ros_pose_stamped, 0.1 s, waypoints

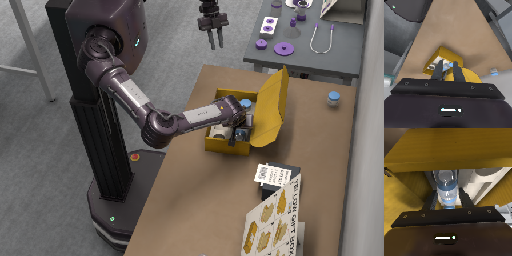R 496 -30 48, 4 54 -84, -100 -1 -6, 53. L 357 245 196, 24 -42 -88, 85 52 -2, 24. Base. Camera 662 -1289 1456, -18 64 -74, 98 21 -6
right_pose: {position: {x: 0.4958, y: -0.0304, z: 0.0476}, orientation: {x: -0.689, y: 0.668, z: 0.180, w: 0.215}}
right_gripper: {position: 0.0525}
left_pose: {position: {x: 0.3572, y: 0.2451, z: 0.1957}, orientation: {x: 0.471, y: 0.846, z: -0.131, w: 0.213}}
left_gripper: {position: 0.0239}
base: {forward: 0.0000, left: 0.0000, turn_left: 0.000}

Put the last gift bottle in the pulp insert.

right_pose: {position: {x: 0.4953, y: -0.0361, z: 0.1011}, orientation: {x: -0.686, y: 0.673, z: 0.176, w: 0.212}}
left_pose: {position: {x: 0.3573, y: 0.2451, z: 0.1957}, orientation: {x: 0.467, y: 0.849, z: -0.130, w: 0.212}}
base: {forward: 0.0003, left: 0.0005, turn_left: -0.001}
